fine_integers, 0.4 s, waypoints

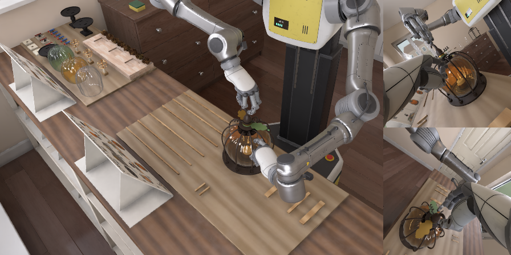R 561 73 1050, 0 -2 -100, 29 96 -2, 35, tips 14 25 134, 26 76 135, 7 76 136, -11 43 71. L 626 168 890, -28 -52 -81, 38 71 -59, 0, tips 27 -85 102, 31 -118 131, 5 -44 71, -11 -41 63. Base. Camera 1386 620 1903, -51 -51 -69, -63 77 -10
56071,7251,104975,4554,31016,-273,3535,1433,2472,13403,2587,7608,13509,674,7646,13558,-1103,4318,7114,62585,16816,89028,-6871,-27626,8980,0,2722,-8542,10200,3110,-11811,13089,540,-4359,7050,-1095,-4053,6343,0,0,0

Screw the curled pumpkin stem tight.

56118,7446,104937,-6331,30770,2,3588,1402,2465,13407,2639,7609,13510,623,7595,13464,-1105,4350,7046,62569,16903,88377,-6804,-27816,8883,0,2730,-8543,10294,2925,-10291,13480,553,-4340,6925,-1093,-4056,6335,-23,-18,-4
